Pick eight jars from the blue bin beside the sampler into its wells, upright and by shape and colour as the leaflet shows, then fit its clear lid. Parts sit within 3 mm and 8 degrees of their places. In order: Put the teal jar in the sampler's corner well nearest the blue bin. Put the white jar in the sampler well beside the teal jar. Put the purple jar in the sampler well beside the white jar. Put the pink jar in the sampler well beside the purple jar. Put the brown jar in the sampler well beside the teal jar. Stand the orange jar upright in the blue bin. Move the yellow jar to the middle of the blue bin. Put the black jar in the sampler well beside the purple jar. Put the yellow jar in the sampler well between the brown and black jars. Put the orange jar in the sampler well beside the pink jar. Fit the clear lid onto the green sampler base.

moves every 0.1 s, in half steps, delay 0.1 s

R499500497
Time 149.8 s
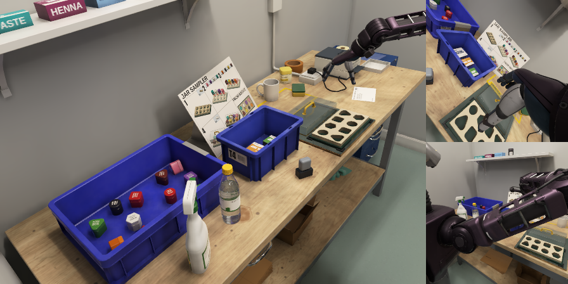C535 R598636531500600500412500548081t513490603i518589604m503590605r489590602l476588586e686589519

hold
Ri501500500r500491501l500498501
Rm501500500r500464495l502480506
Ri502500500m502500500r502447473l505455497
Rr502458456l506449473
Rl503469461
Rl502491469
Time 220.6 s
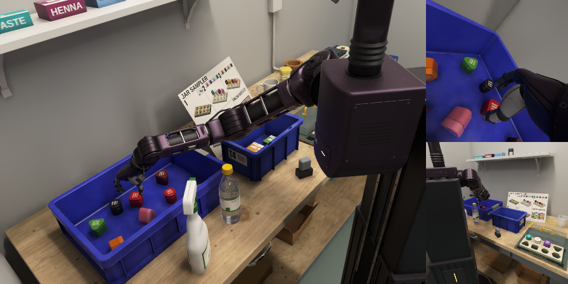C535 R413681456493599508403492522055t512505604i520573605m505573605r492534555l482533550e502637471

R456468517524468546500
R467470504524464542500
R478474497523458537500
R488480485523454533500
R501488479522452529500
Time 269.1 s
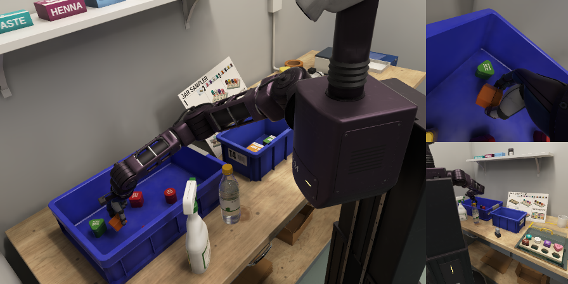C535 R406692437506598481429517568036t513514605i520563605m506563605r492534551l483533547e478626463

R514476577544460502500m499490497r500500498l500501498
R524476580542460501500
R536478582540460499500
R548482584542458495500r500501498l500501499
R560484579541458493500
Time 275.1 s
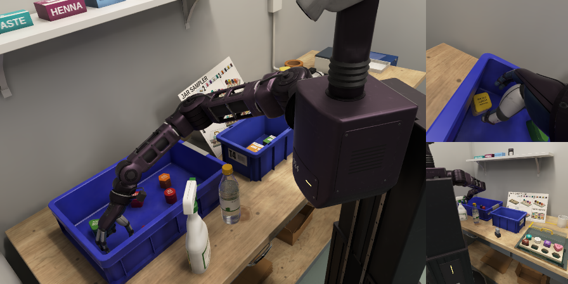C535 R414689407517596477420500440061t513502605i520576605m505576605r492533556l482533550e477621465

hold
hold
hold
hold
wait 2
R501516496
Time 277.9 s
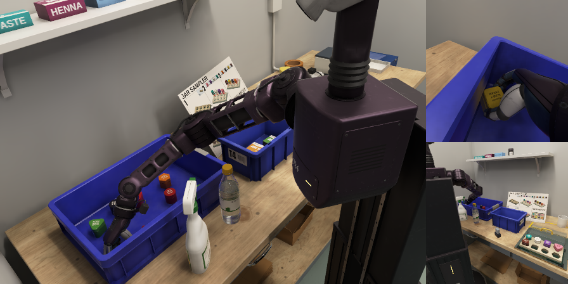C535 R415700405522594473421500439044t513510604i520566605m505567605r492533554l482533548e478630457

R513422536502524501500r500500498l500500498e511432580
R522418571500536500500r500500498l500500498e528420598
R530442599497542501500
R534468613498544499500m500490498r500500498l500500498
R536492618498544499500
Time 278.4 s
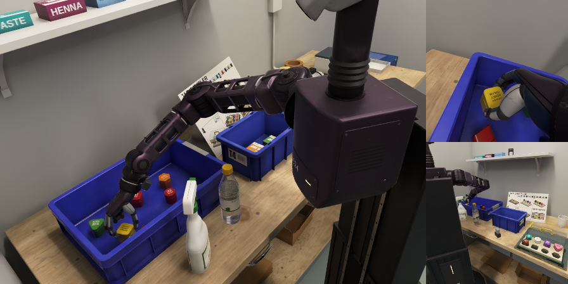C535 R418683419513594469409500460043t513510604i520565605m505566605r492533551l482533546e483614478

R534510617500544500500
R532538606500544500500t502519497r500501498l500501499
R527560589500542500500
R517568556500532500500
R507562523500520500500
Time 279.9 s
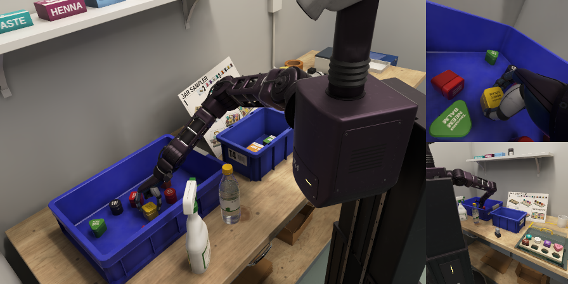C535 R427700452497594466400500508043t513510604i520565605m505566605r492535547l482535542e500619490

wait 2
Rt501516498i498492499m500491498r500501500
Rt500507500i499497500m500496500
Rt500499500i500501500m500501500r500499500
Rt500497500i500503500m500503500r500499500
Rt500496500i500504500m500505500
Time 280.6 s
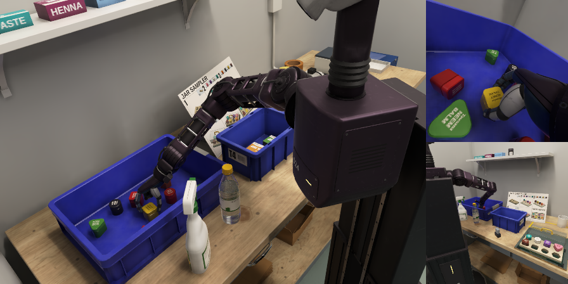C535 R427700452497594466400500508046t513508605i520567605m505567605r492535547l482535542e500620489

Rt500491500i500511500m500511500r500500502l500499503
Rt499493500m500508500r500499505
Rt499496500i500506500r500499504l501499505
Rl500500503
R501474498504502501500r499501503l500500502
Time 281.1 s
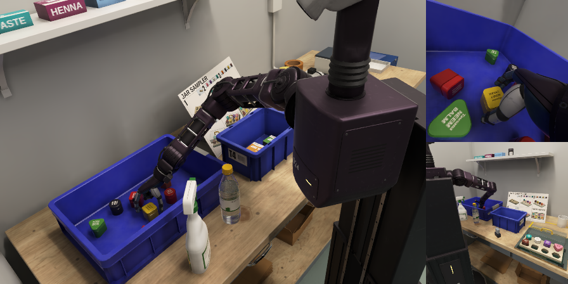C535 R427700452497594466400500508065t513500605i520578605m505577605r492534551l482534547e500620489

R496444499508506501500r500500504l500500501
R462436506518516502500l500500501
R418442517530526504500r500500502l500500501e460494476
R389464523537532504500l501499502e432516445
R377490526537532502500e418528419
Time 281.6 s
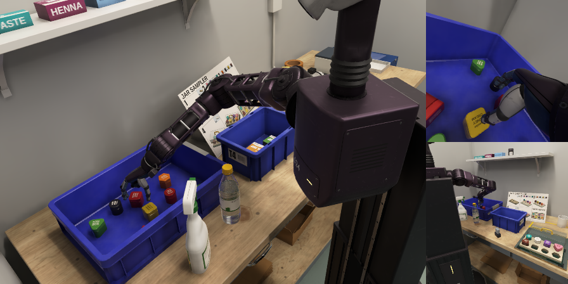C535 R415687455491598482402495522065t512500605i520578605m505577605r492534555l482534549e497617489

R401516519532528500500
R439530511523520501500
R473526506514512503500
R493510502
hold
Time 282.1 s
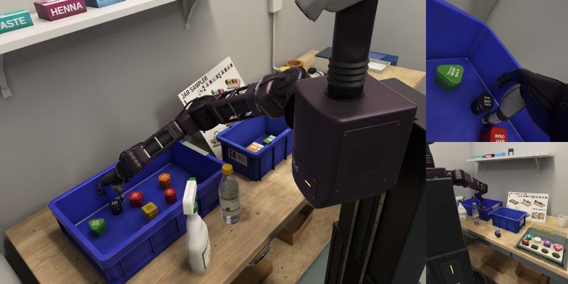C535 R396692460489599504408488538065t512500605i520578605m505577605r492534556l482533550e482624470

hold
hold
hold
hold
Re505514497
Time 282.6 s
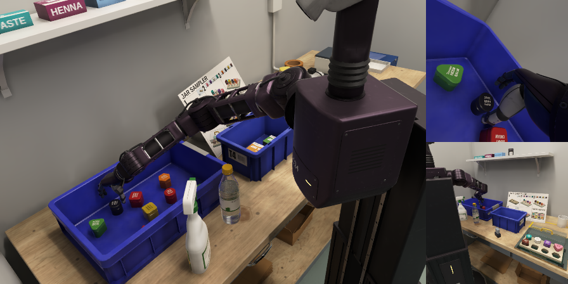C535 R396692460489599505408488538065t512500605i520578605m505577605r492534556l482533550e482624470

R501498498e511524493
Re513528492
Re511528491
Re511528491
Re512528489
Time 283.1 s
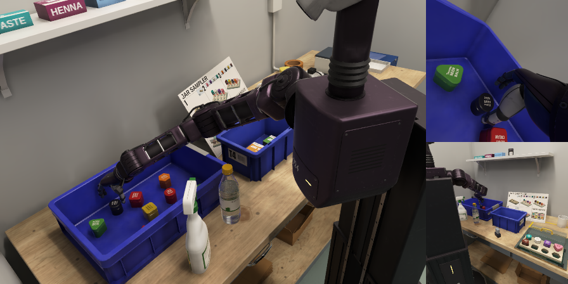C535 R396692460489599505408488538065t512500605i520578605m505577605r492534556l482533550e484630468

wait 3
Rt500501500i500498500m500498500
Rt500502500i499499500
Rt500500499m500499500
Rt500503500i500498500m500498500
Rt500501500i500499500m500499500
Rt500506501i500498500m500497500
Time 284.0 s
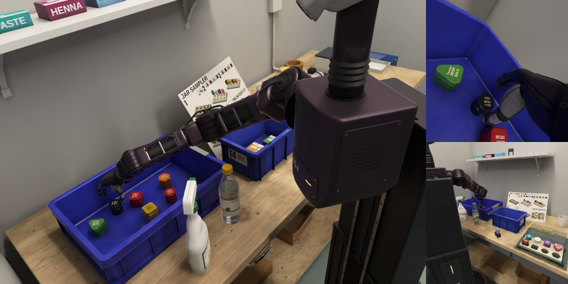C535 R396692460489599505408488538060t513502604i520576605m505575605r492534556l482533550e486633467

R503500499t500501500m500499500
R503510499t500505500i500498500m500498500
R503526497500498500500t500499500i500499500m500501500
R501532496t500499500
R501528498m500501500
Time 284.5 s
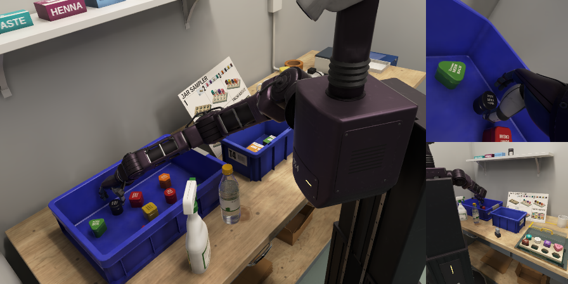C535 R396696460489599505408488537055t513506605i520574605m505574605r492534556l482533550e485634466

R503518499
R503512499
hold
hold
R503498499
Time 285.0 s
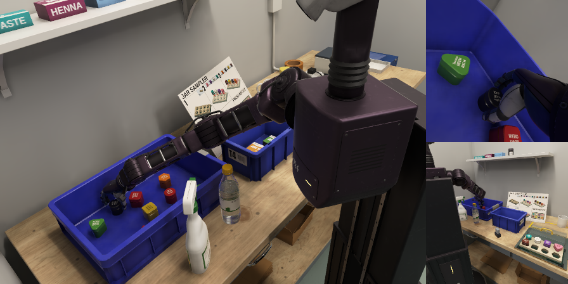C535 R396700460489599505408488537057t513505605i520574605m505574605r492534556l482533550e485636462

hold
Rt500501500i500498500m500498500
Rt500504500i500495500m500495500
hold
Rt500504500i500495500m500495500
Rt500504500i500495500m500495500
Rt500504500i500495500m500495500
Rt500504500i500495500m500495500
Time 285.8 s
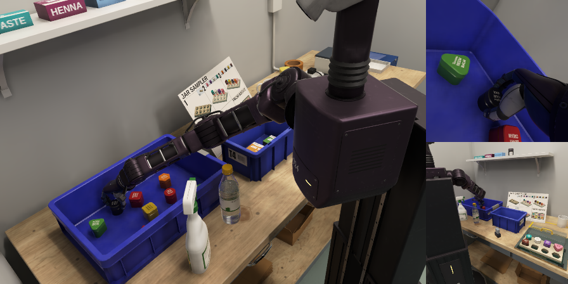C535 R396700460489599505408488537044t513510605i520566605m505567605r492534556l482533550e485636462

Rt500504500i500495500m500495500
Rt500504500i500495500m500495500
Rt500499500i501500500m500495500
Rt500506499i500498499m500498499
Rt501514498i499495499m500496498r500500498l500500498
Rt501521496i499491498m500493497
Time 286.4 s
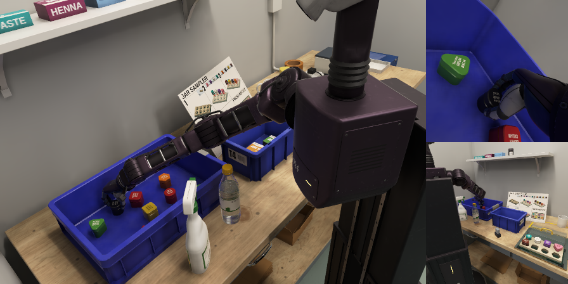C535 R396700460489599505408488537037t513512605i520562605m505561606r492534556l482533550e485636462

R503476499t501519496r500500497
R503446499t501519496i499489498m500490497l501500498
R501410498499500502500r500500498
R501382498498498506500r500500498l501500498
R499370497495492515500
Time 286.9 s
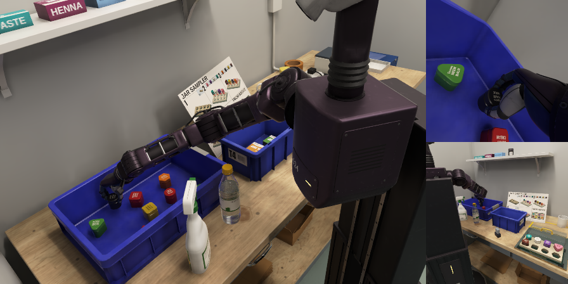C535 R395690460488599505408487537034t513514605i520561605m505561605r492534552l483533547e486633468

R494370498493488527500r500500498l500500498
R492394497489482539500
R490426499486476546500r500500498l500500498
R490452503485474550500
R496466507485472550500
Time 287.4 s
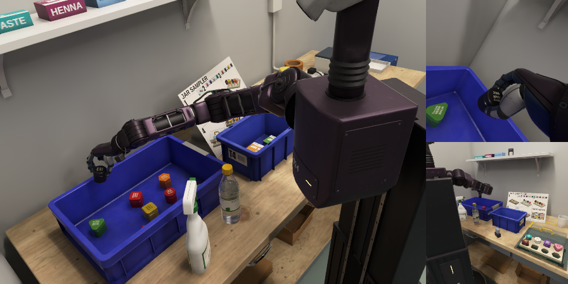C535 R393661459462592494410465527034t513514605i520561605m505561605r492534550l482533544e493626481

R511472518485474552500r500501499l500501499
R529474533487478551500
R558472553496494537500
R583464573506514521500
R594458578509530505500t502519496m500491498r499501499l500501500
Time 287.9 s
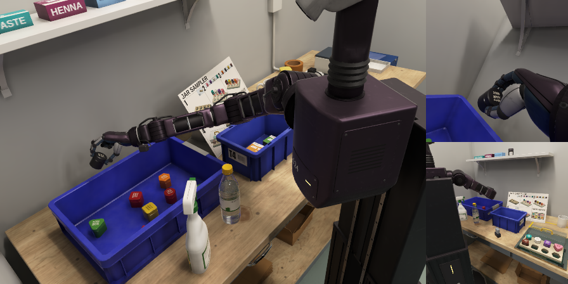C535 R397652466430567475428432517034t513514605i520561605m505561605r492535548l482534543e509634487

R598460578510540495500
R599462576511544487500
R599462576511544480500
R598466573508542477500
R600468572508542475500
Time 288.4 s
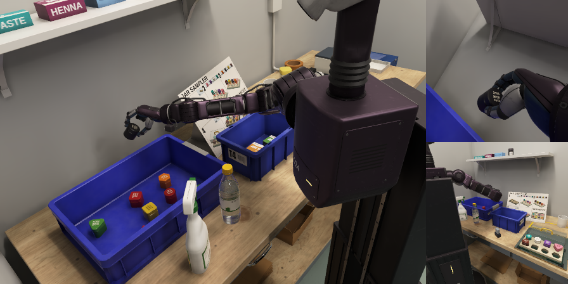C535 R422641488431572505433434534034t513514605i520561605m505561605r491535547l482535543e533630495

R603472571507540473500e563468513
R607474570505538472500e561472506
R608478568505534474500e562482498
R610482569503532473500e566490493
R612486568502528475500e566510480
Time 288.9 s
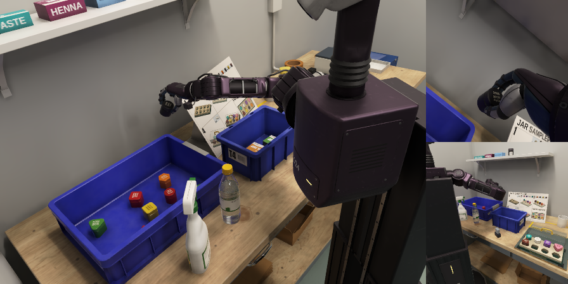C535 R450634508454584529434446553034t513514605i520561605m505561605r491535547l482535543e551623498

R614490564499522477500e569516471
R619496559498516480500
R622500558498514482500e578516457
R621504554499510485500e570526450
R621508549496506488500e565524444
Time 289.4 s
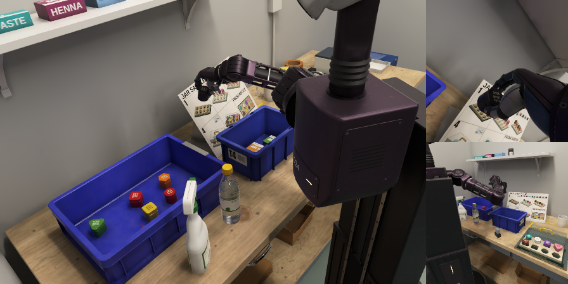C535 R481631525476591535436458564034t513514605i520561605m505561605r491535547l482535543e570626490

R622510546495502490500e559526440
R621514541496500492500e552522440
R624516538497500495500e545522441
R622516533497502497500e533522448
R623518529494502498500e527518450
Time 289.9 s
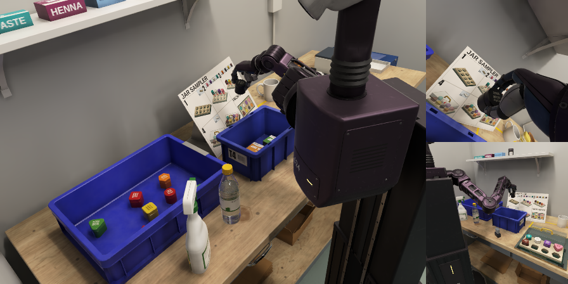C535 R515635538484593532434466567034t513514605i520561605m505561605r491535547l482535543e586632474

R624518525494504500500e532502456
R628516520497510501500e520510458
R630514515497516503500e515514461
R625516506498524506500e516510459
R624520502500532506500e506520458
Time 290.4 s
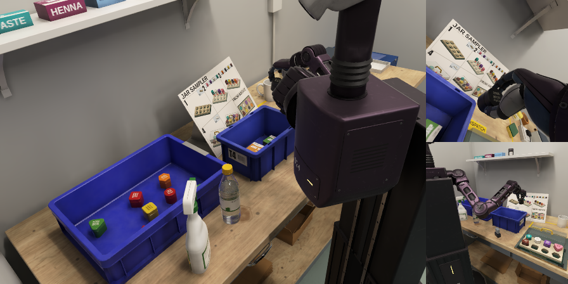C535 R549639545484594529439468573034t513514605i520561605m505561605r491535547l482535543e593636462

R613544496502538507500e486542455
R592572491504542508500e473556449
R558580492504534506500e471550456
R523572495503520503500
R501548498
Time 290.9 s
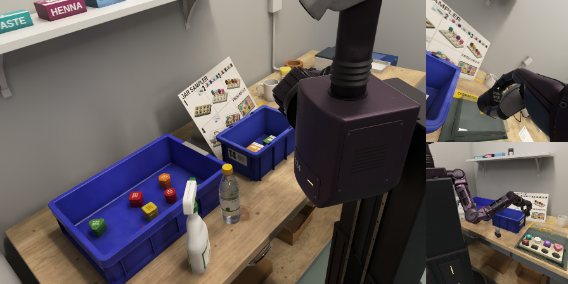C535 R577654546487593535468463587034t513514605i520561605m505561605r491535547l482535543e590646449

hold
R497502497
hold
hold
hold
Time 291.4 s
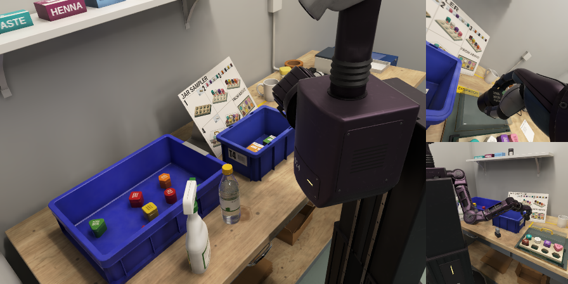C535 R577660546488593536471462588034t513514605i520561605m505561605r491535547l482535543e588649447

hold
R494498498
hold
R495496496
hold
hold
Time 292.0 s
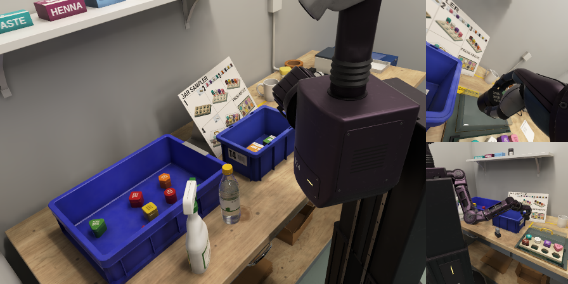C535 R576660546488593536471462588034t513514605i520561605m505561605r491535547l482535543e587649447

B499499499
B494494489
B484486472
R503502503t500519496m500491497r500501499 B473478455
B466473445
